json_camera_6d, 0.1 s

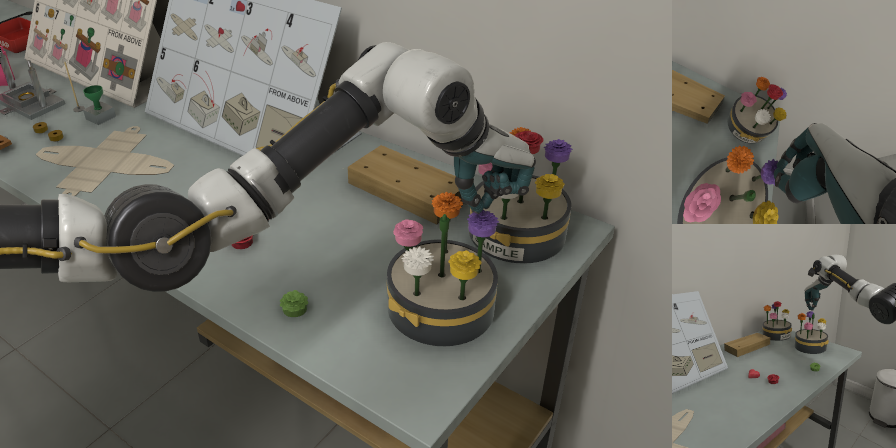R 186 -26 922, 5 79 61, 84 -37 41, 0, tips 16 39 121, 17 51 122, 6 44 72, -10 40 64, -21 39 58. Base. Camera 725, -5 -79 -61
{"arm": {"position": [0.186, -0.026, 0.922], "rotation": [-0.547, -0.486, 0.682, 0.836, -0.367, 0.408], "gripper": 0.000, "thumb": [0.016, 0.039, 0.121], "index": [0.017, 0.051, 0.122], "middle": [0.006, 0.044, 0.072], "ring": [-0.010, 0.040, 0.064], "little": [-0.021, 0.039, 0.058]}, "base": [0.000, 0.000, 0.000]}

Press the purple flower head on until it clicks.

{"arm": {"position": [0.185, -0.025, 0.922], "rotation": [-0.547, -0.486, 0.682, 0.836, -0.367, 0.408], "gripper": 0.010, "thumb": [0.015, 0.029, 0.124], "index": [0.016, 0.064, 0.125], "middle": [0.006, 0.044, 0.074], "ring": [-0.010, 0.040, 0.066], "little": [-0.021, 0.039, 0.060]}, "base": [0.000, 0.000, 0.000]}
